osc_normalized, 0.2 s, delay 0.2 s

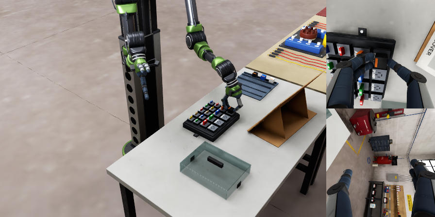R 504 -469 1258, 85 -49 -17, 15 -8 99, 126, tips 0 -75 146, 12 74 147, -12 74 147. L 581 49 902, -4 -2 -100, 99 11 -5, 29, tips 0 24 144, 12 -23 146, -12 -23 146. Base. Camera 1425 -1189 1966, -61 54 -58, 68 73 -4

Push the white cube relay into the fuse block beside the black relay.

[0.000, 0.000, 0.000, 0.000, 0.000, 0.000, -1.00, 0.000, 0.000, 0.000, 0.000, 0.000, 0.000, 0.000, 0.000, 0.000, -0.021, 0.254, 0.045, 0.000, -0.002, 0.213, 0.36, 0.000, 0.000, 0.000, 0.000, 0.000, 0.000, 0.000, -0.006, 0.000, 0.000, 0.000, 0.000]
